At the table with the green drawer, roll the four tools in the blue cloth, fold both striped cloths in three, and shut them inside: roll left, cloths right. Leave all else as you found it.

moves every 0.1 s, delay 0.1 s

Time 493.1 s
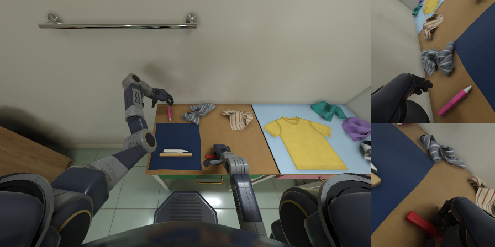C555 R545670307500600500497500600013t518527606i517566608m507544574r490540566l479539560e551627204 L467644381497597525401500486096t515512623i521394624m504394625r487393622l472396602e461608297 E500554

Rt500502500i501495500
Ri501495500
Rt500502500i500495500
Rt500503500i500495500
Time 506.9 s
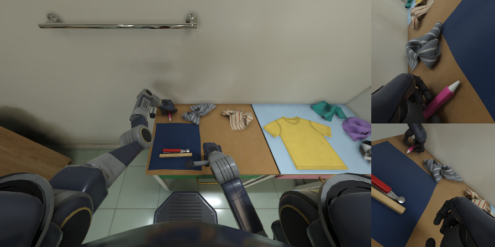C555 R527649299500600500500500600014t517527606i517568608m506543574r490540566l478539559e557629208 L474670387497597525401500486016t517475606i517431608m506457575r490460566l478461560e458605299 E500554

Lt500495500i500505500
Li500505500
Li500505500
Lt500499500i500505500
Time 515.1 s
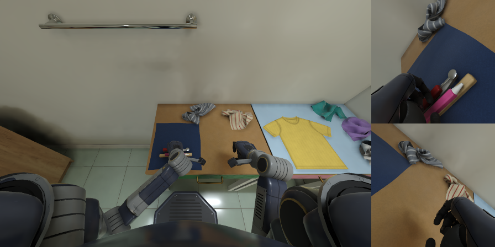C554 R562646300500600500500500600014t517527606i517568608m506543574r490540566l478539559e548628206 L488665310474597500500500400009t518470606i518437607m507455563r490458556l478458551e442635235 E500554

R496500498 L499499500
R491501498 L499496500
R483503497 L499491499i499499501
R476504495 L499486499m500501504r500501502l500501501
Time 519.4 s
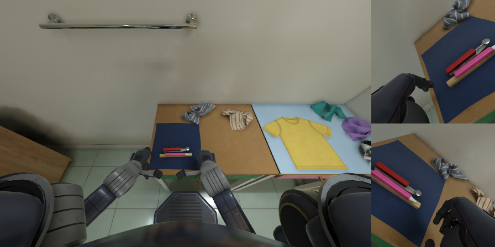C554 R520654292500600500500500600019t518523611i517573615m506543581r490540566l478539559e557625200 L458654293500600500500500400096t515513623i523396625m506394626r490460566l479461559e403611211 E500554

Rt499473504i506522502m501558529
Rt498485499i505511499m501540510
Rt499493499i504505499m501520500
Ri502502500
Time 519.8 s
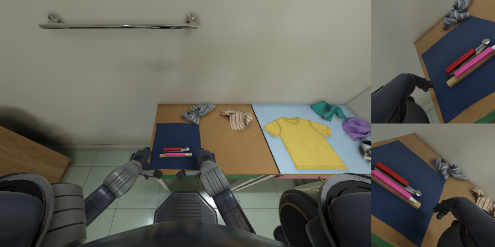C554 R520654292500600500500500600096t517490624i522604624m506600626r490540566l478539559e557625200 L458654293500600500500500400096t515513623i523396625m506394626r490460566l479461559e403611211 E500554

Rt499499500
hold
hold
hold
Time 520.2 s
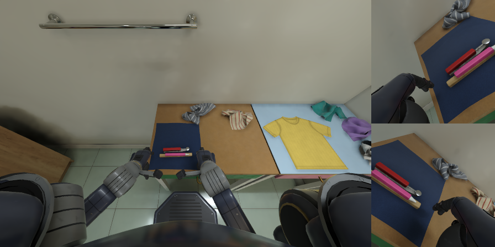C554 R520654292500600500500500600096t515488623i524606624m506606625r490540566l478539559e557625200 L458654293500600500500500400096t515513623i523396625m506394626r490460566l479461559e403611211 E500554

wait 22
Rt500501500i500498500m500498500 Lt500495502i500502501m500501500
Rt500510501i500490501m500490500 Lt500485502i500510501m500510500
R500501500t500511501i500487501m500488500 L500501500t500484501i500511500m500511499
Rt500515501i500486501m500488500 Lt500489500i500510499m500511499
Rt500513500i500488500m500488500 Li500509499m500512500
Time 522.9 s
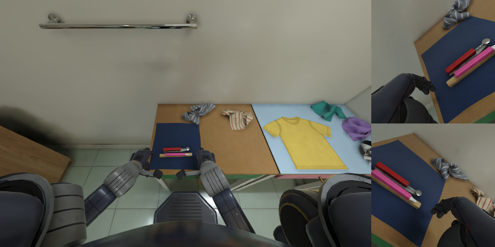C554 R520654292500600500500500600082t515498624i524594625m506595625r490540566l478539559e557625200 L458654293500600500500500400079t515500625i523407626m506404625r490460566l479461559e403611211 E500554

Rt500513500i500489500m500488500 Li500512500m500513500
Rt500513500i500489500m500488500 Lt500498498i500513500m500512500
Rt500512500i500488500m500488500 Lt500491499i500513500m500512500
Rt500510500i500488500m500488500 Lt500489500i500512500m500512500
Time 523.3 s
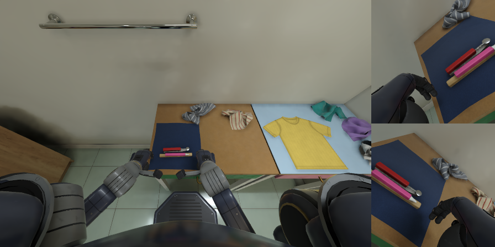C554 R520654292500600500500500600054t515512624i524581626m506582625r490540566l478539559e556625200 L458654293500600500500500400062t515496624i523419625m506417625r490460566l479461559e403611211 E500554

Rt500509500i500494500m500489500 Lt500488500i500507500m500511500
Rt500504500i500494500m500495500 Lt500489500i500504500m500505500
Rt500503500m500496500 Lt500489500i500503500m500504500
Rt500500499i500498500m500499500 Lt500499500i500502500m500501500
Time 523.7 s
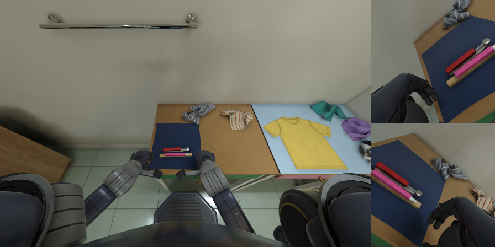C554 R520654292500600500500500600031t515523624i524570626m506569625r490540566l478539559e556625200 L458654293500600500500500400036t515482624i523430625m506430625r490460566l479461559e403611211 E500554

Rt500507499i500497499m500496499r500501499l501500499 Lt500501500i501500500
Rt500499500i500499500m500499500r500501500l501500500 Lt500499500i501500500
Rt500505499i500496499m500497499l500500499 Lt500489498i500504499m500504499r500500499l500499499
Rt500499500i500501500m500501500r500500501l500500501 Lt500495500i500501500m500501500r499500500l500500501
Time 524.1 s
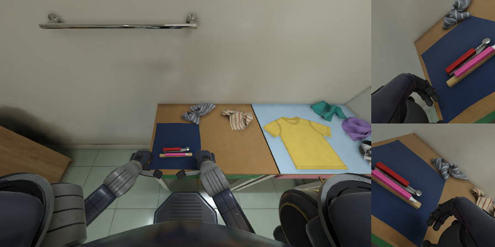C554 R520654292500600500500500600024t515527624i524566625m506566625r490540565l479539559e556625200 L458654293500600500500500400032t515479624i524432625m506432625r490460566l479461559e403611211 E500554

Lt500494499i499503499m500503499r500500499l501500500
Rt500499501m500502501 Lt500503501i500498501m500499501r500500501
L501500500t500502501
R500502500 L501501500
R500503500 L501503500
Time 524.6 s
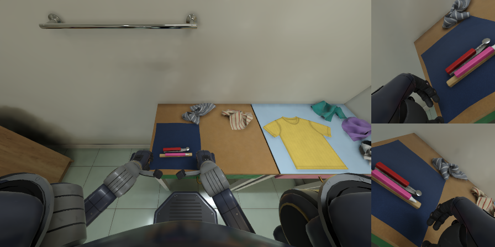C554 R520654292500600500500500600026t515526624i524567625m506567625r490540566l479539560e556625200 L458654293500600500500500400025t515473624i524433626m506433625r490460566l479461559e403611211 E500554

R500503501 L501503501
R500503501 L501503501
R501503501 L501503501
R501503500 L501503501
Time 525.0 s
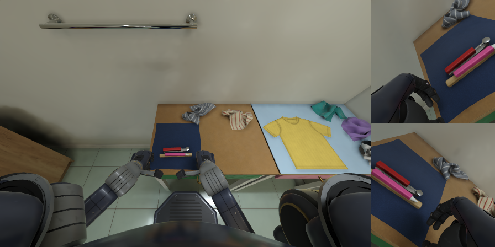C554 R520656293500600500500500600026t515527624i524567625m506567626r490540566l479539560e556625200 L458656293500600500500500400027t515474625i524432626m506433625r490460566l479461559e403612211 E500554

R500503500 L501503501
R500503500 L501503500
R500503501 L501503500
R500504501 L501503501
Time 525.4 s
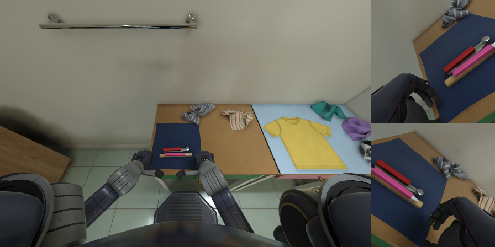C554 R520657293500600500500500600026t515527624i524567625m506567626r490540566l479539560e556624200 L459657294500600500500500400027t515474625i524432626m506433625r490460566l479461559e404612211 E500554

R500503501 L501503501
R500503500 L501503500
R500503500 L501503500
R501503500 L501503501
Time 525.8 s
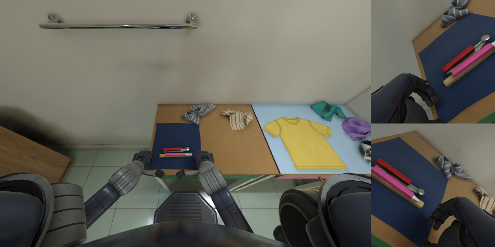C555 R519659294500600500500500600026t515527624i524567625m506567626r490540566l479539560e556625200 L459659294500600500500500400027t515474625i524432626m506433625r490460566l479461559e404612211 E500554

R501503501 L501503501
R500503501 L501502500
R500503501 L501502500
R500503500 L501503501
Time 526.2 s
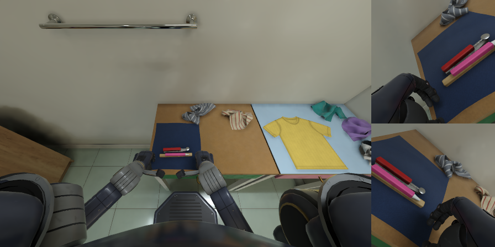C554 R520660294500600500500500600026t515527624i524567625m506567626r490540566l479539560e556625200 L459660295500600500500500400027t515474625i524432626m506433625r490460566l479461559e404613211 E500554

R500503500 L501503501
R500503500 L501503501
R500503501 L501503500
R500503501 L501503500
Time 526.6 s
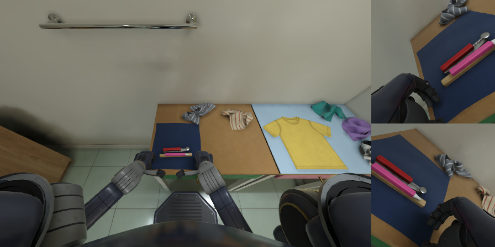C554 R519662294500600500500500600026t515527624i524567625m506567626r490540566l479539560e556625200 L459662295500600500500500400027t515474625i524432626m506433625r490460566l479461559e405613212 E500554

R500503500 L501503501
R500502500
R500501500 L500501500
hold
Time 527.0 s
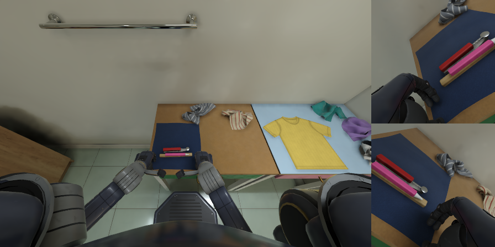C554 R519663295500600500500500600026t515527624i524567625m506567626r490540566l479539560e556625200 L460663296500600500500500400027t515474625i524432626m506433625r490460566l479461559e405614212 E500554

hold
R501501500 L501501499
R501503500 L501502499
R501504500 L500503500
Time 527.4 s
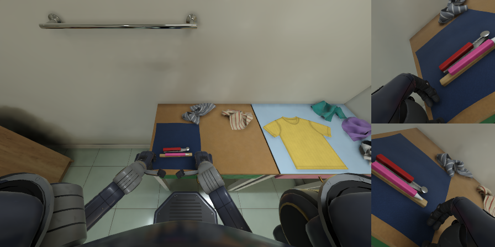C554 R519663295500600500500500600026t515527624i524567625m506567626r490540566l479539560e556625200 L459663296500600500500500400027t515474625i524432626m506433625r490460566l479461559e405614212 E500554

R500505500 L500504500
R500505500 L501505499e498500502
R501504501 L501505499e498500502
R501504501 L500504500e499500501
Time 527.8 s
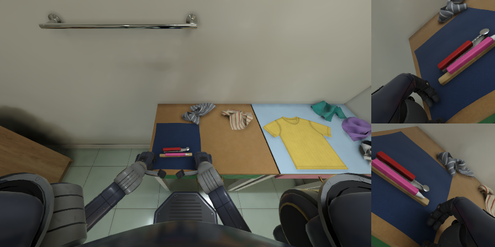C554 R519665295500600500500500600026t515527624i524567625m506567626r490540566l479539560e556625200 L459665296500600500500500400027t515474625i524432626m506433625r490460566l479461559e405614212 E500554

R501503500 L500503500
hold
hold
R500502500t500504500i500497500m500496500 Lt500494500i500505500m501504500
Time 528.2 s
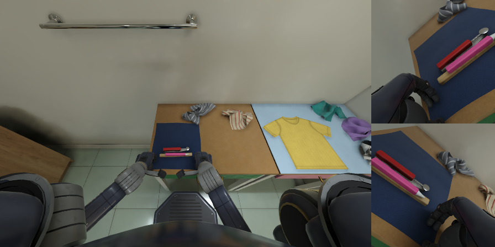C554 R519666296500600500500500600025t515527624i524567625m506567625r490540566l479539560e556625201 L460666296500600500500500400026t515474625i524433626m506433625r490460566l479461559e405614213 E500554

Rt500505500i500496500m500495500 Lt500493500i500506500m500505500
Rt500505500i500496500m500495500 L500503500i500506500m500505500
R500502501t500505500i500496500m500495500 Lt500491499i500506500m500506500
Rt500505500i500496500m500495500 Lt500491499i500506500m500505500
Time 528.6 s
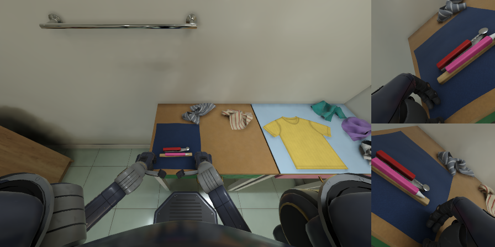C554 R519666296500600500500500600018t515530624i524564625m506563625r490540566l479539560e556625201 L460666296500600500500500400020t515473625i524438626m506438626r490460566l479461559e405614213 E500554

Rt500505500i500496500m500495500 Lt500491499i500507500m500506500
Rt500505500i500496500m500495500 Lt500492499i500507499m500506499
Rt500505500i500495500m500495500 Lt500493499i500507499m500506499
Rt500506500i500495500m500494500 Lt500494500i500506499m500505500
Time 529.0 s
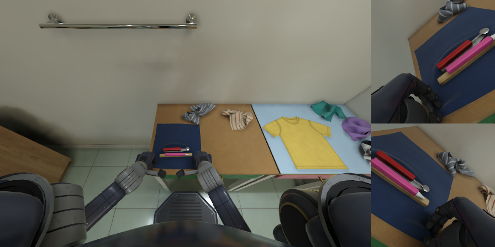C554 R519666296500600500500500600008t515535625i524559625m506557626r490540566l479539560e556625201 L460666296500600500500500400005t515465625i524445626m506445625r490460566l479461559e405614213 E500554

Rt500506500i500495500m500494500 Lt500494499i500505499m500504500
R501503500t500506500i500495500m500494500 Lt500493499i499504499m500505500
Rt500507500i500495500m500494500 Lt500491499
Rt500504499i500494499m500497499
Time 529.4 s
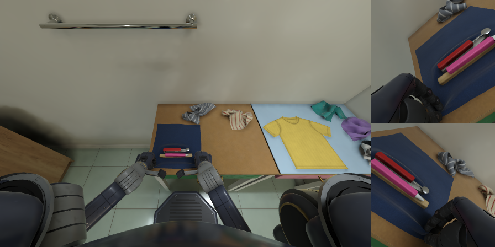C554 R519666296500600500500500600000t515539626i524553626m506551626r490540566l479539560e556625201 L460666296500600500500500400000t514463626i524451625m506450626r490460566l479461559e405614213 E500554

Rt500508497i499496499m500496498 Lt501491497m499504498r500500499
Rt501519494i497491497m499491496r500500498l500500498 Lt502482494i498506498m499508496r500500497l500500498
Rt502527491i496489496m498487494r500500497l501500497 Lt503474489i497509496m499512493
Rt502530489i496487495m498486493 Lt503473489i497510496m499513493r500500497l500500497
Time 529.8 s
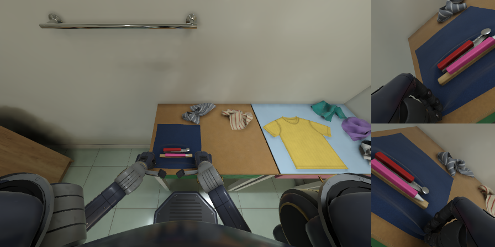C554 R519666296500600500500500600000t515539626i524551626m507550627r490540565l479539559e556625201 L460666296500600500500500400000t515462626i524453625m506450626r490460565l479461558e405614213 E500554

R500504500r500500497l501501497 L499504502r500500497
R500504501r500500497 Li496509496m502508495r500500497l501499498
Rl500500498 L500503502r500500497l501499498
R502503501r500500497l500500498 L500503503r500500497l500499498
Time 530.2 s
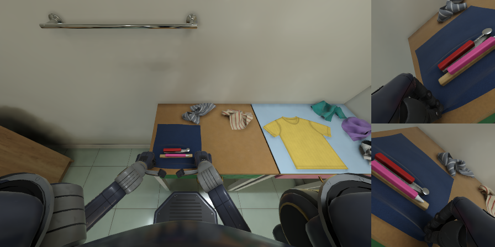C554 R519666297500600500500500600000t515540626i524550626m505549626r490540561l479540555e556625202 L460666296501600500500500400000t515459625i524454624m504454624r490460561l479460555e405614213 E500554

R502503502l500500498 L500503503l500500498
R502504503r500501497l500501498 L499503503r500499497l500500498
Rl500501498 L499503503l500499498
R502503502r500501498 L499503503
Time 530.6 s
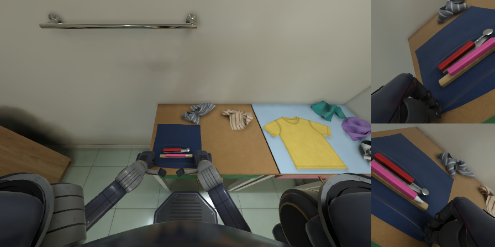C554 R519666297500600500500500600000t515540626i524550626m505548626r490541558l479540553e556626202 L460666297501600500500500400000t515458625i524453624m504454624r490459558l479460552e405615213 E500554

Rr500501498l500501499 L499503503r500499499
R501503503l500501499 L500503503l500499499
Rr499501499 L500503503r499499499
Rr499501499 Lr499499499
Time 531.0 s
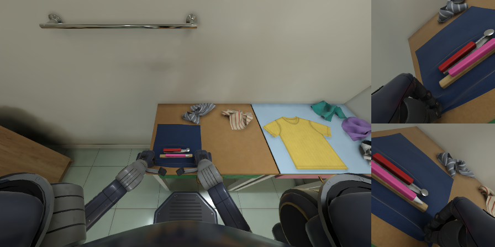C554 R519666298500600500500500600000t515540626i524550626m505548626r490542556l478541551e556626203 L460666298500600500500500400000t515458625i524453624m504454624r490458557l478458551e406615214 E500554

R501503501 Lr499499499
L499503501
Rr500501500 Lr500499500
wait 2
R501501500 L499501501
R501499501 L499499501
R501496501 L499496501
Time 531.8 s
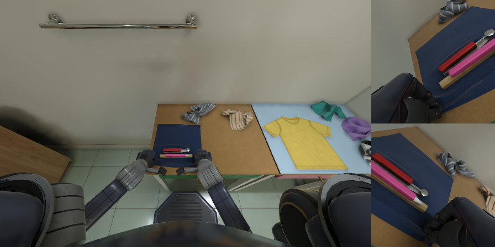C554 R519666298500600500500500600000t515540626i524550626m505549626r490543556l478542551e556627204 L460666299500600500500500400000t515458625i524453624m504454624r490457556l478458551e406615214 E500554

R501493501 L500492501
R501492502499500500500 L500491502499500500500
R501492503497500500500 L500492504497500500500
R501492505495500500500 L500493505495500500500
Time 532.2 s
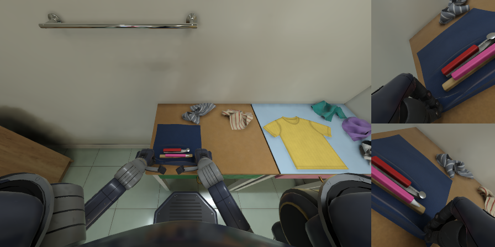C555 R519663299500600499500501600000t515540626i524550626m505549626r490543556l478542551e556627205 L459663299500600499500499400000t515458625i524453625m504454624r490457556l478458551e407616214 E500554

R501493506494500500500 L500493506494500500500
R501494507494500500500 L500494507495500501500
R500495507495500500500 L501495507495500501500
R501496507495500500500 L501495507495500500500e514512514
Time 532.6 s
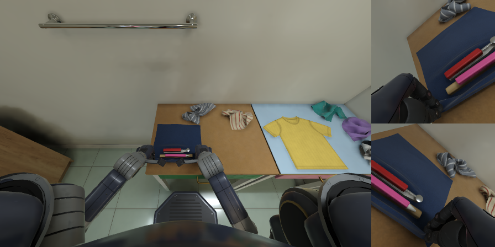C555 R519660301500600491500509600000t515540626i524550626m505549626r490543556l478542551e555632214 L459660301500600491500491400000t515458625i524453625m504454624r490457556l478458551e411621219 E500554

R501496507495500500500 L500496507495500500500
R501496506496500500500 L500497505496500500500
R501497504497500500500 L500497504497500500500
hold
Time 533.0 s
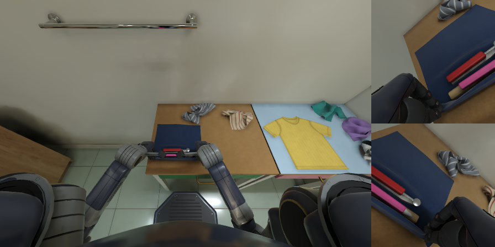C555 R519658304500599484500516599000t515540626i524550626m505549626r490543556l478542551e556634224 L460658304500599484500484401000t515458625i524453625m504454624r490457556l478458551e418627224 E500554

hold
hold
hold
R501499502499500500500 L500499501499500500500
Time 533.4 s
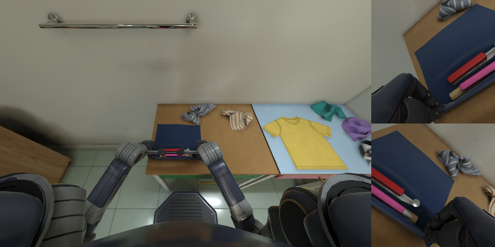C555 R519658304500598483500517598000t515540626i524550626m505549626r490543556l478542551e556635226 L459658305500598482500482402000t515458625i524453625m504454624r490457556l478458551e420628225 E500554

R501499504498500500500 L500499504498500500500
R501498506497500500500 L500498507497500501500
R501498507495500500500 L500497508496500501500
R501497508495500500500 L500497508495500500500
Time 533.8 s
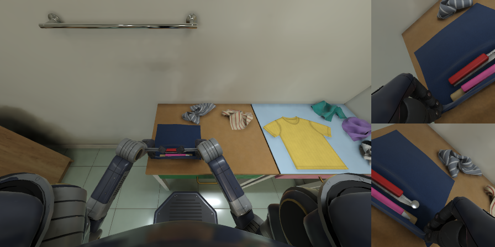C555 R519657306500598480500520598000t515540626i524550626m505549626r490543556l478542551e557635231 L459658307500598480500480402000t515458625i524453625m504454624r490457556l478458551e425630227 E500554

R501497508495500500500 L499497508495500500500
R501498508495500500500 L499497509496500500500
R501498508495500500500 L500498508495500500500
R501499509495500500500 L500499508495500501500
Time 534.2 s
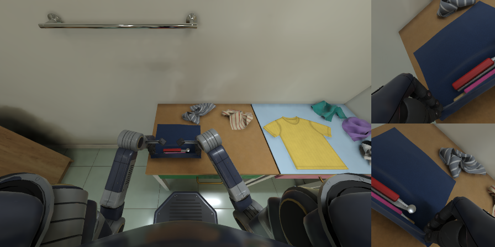C555 R519657310500596472500528596000t515541626i524550626m505549626r490543556l478542551e559636242 L459656310501596472500472404000t515458625i524453625m504454624r490457556l478458551e441635233 E500554

R501499509494500500500 L500500507495500501500e564496518
R501499509494500500500 L500500507494500500500
R501499508495500500500 L501500507494500500500
R500500506496500500500 L499499507496500501500
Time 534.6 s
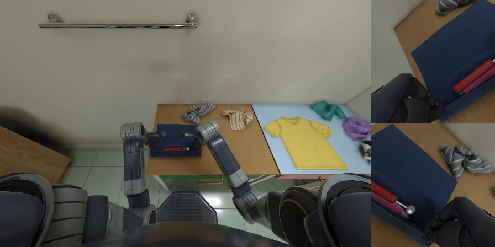C555 R519656314500593464500536593000t515541626i524550626m505549626r490543556l478542551e560635252 L459656313501593463500463407000t515458625i523453624m504454624r490457556l478458551e467634240 E500554

R499499504497500500500 L499499505498501501500
R500499502
L500499500500500500500
hold
